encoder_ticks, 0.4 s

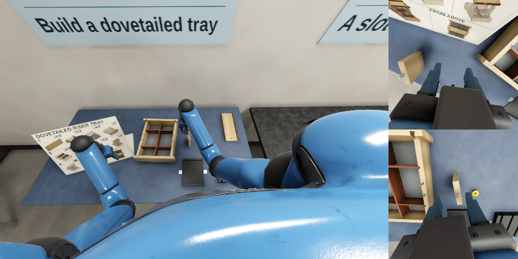R joints -13 18 100 0 -114 20, 528 -112 166, 6 2 -100, -13 -99 -3, 50. L joints 18 11 108 0 -114 -12, 477 345 153, 8 2 -100, 10 -99 -1, 50. Torso joints 763. Base. Camera 96 -21 856, 51 -17 -84, -31 -95 0
1902,2253,3183,2052,750,2281,50,2256,2169,3273,2053,753,1909,50,763,0,0,2048

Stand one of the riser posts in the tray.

1901,2253,3183,2051,750,2281,50,2421,2171,3296,2050,754,1854,50,763,0,0,2048
